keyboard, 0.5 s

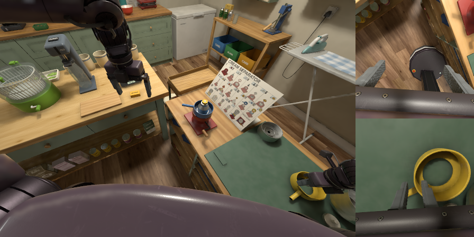R 568 603 76, 0 100 1, 100 1 -4, 24. L -172 318 358, 0 100 0, 99 0 -12, 110. Base. Camera 692, 0 81 59, 100 0 0

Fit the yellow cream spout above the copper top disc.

R> d1 f15
